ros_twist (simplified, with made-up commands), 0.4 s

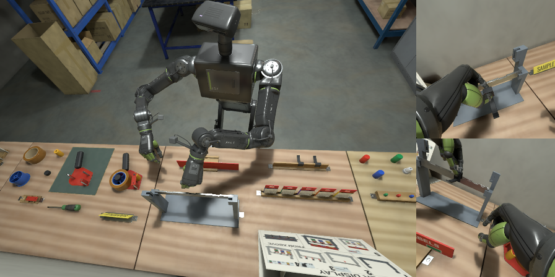R 505 -235 171, 20 36 -91, 95 17 27, 10, tips 15 29 124, 15 64 126, 6 43 74, -10 40 66, -22 39 60. L 614 -48 238, 10 -40 -91, -98 -20 -2, 3, tips 15 -33 124, 16 -57 124, 6 -45 62, -11 -42 56, -22 -41 51. Base. Camera 854 229 1011, -50 -26 -83, -28 95 -13

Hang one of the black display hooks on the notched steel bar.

right_twist: {linear: {x: 0.000, y: -0.001, z: 0.000}, angular: {x: 0.00, y: 0.00, z: 0.00}}
right_gripper: {position: 0.009}
right_thumb: {thumb_x: 0.000, thumb_y: 0.000, thumb_z: 0.000}
right_index: {index_x: 0.000, index_y: 0.000, index_z: 0.000}
right_middle: {middle_x: 0.000, middle_y: 0.000, middle_z: 0.000}
right_ring: {ring_x: 0.000, ring_y: 0.000, ring_z: 0.000}
right_little: {little_x: 0.000, little_y: 0.000, little_z: 0.000}
left_twist: {linear: {x: 0.071, y: -0.104, z: 0.007}, angular: {x: 0.00, y: 0.00, z: 0.00}}
left_gripper: {position: 0.000}
left_thumb: {thumb_x: 0.000, thumb_y: 0.000, thumb_z: 0.000}
left_index: {index_x: 0.000, index_y: 0.000, index_z: 0.000}
left_middle: {middle_x: 0.000, middle_y: 0.000, middle_z: 0.000}
left_ring: {ring_x: 0.000, ring_y: 0.000, ring_z: 0.000}
left_little: {little_x: 0.000, little_y: 0.000, little_z: 0.000}
cmd_vel: {linear: {x: 0.000, y: 0.000}, angular: {z: 0.000}}
